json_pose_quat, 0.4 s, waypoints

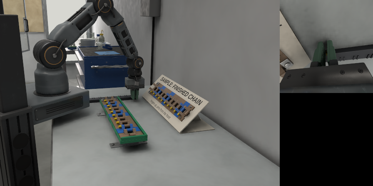R 478 -122 27, 0 0 -100, -83 55 0, 9. Base. Camera -567 -982 459, 75 59 -29, 62 -78 2
{"arm": {"position": [0.478, -0.122, 0.027], "rotation": [0.000, -0.472, 0.881, -0.002], "gripper": 0.009}, "base": [0.000, 0.000, 0.000]}

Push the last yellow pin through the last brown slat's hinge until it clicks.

{"arm": {"position": [0.476, -0.123, 0.038], "rotation": [0.000, -0.472, 0.882, 0.000], "gripper": 0.000}}
